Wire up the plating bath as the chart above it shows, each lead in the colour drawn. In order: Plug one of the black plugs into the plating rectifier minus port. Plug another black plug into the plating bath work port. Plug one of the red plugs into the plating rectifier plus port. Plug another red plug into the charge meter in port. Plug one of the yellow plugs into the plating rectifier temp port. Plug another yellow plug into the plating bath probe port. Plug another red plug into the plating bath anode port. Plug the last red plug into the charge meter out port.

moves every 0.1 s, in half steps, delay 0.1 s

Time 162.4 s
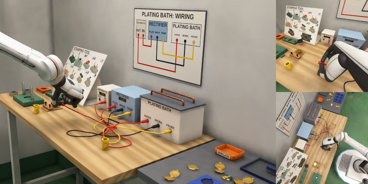C515 R415610600467586538577501564000t524553654i526578656m509564589r486561579l469559572e323515527

R477492561499536497500
R478494562499536497500
R482494557501534498500
R486494550500532500500
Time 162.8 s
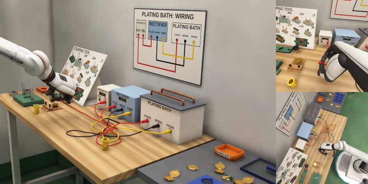C515 R412609614478586545591501541000t524553654i526578656m509564589r486561579l469559572e313515523

R491496541498528499500
R495496535499522497500
R496496533501520498500
R498498527500518500500
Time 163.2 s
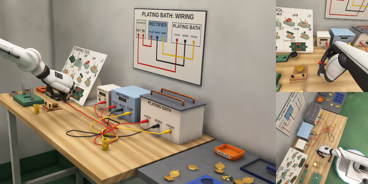C515 R411608622488587548597501524000t524553654i526578656m509564589r486561579l469559572e312515521

R500498523500516500500
R499500521500516500500
R500500519501516498500
R504500521501518498500
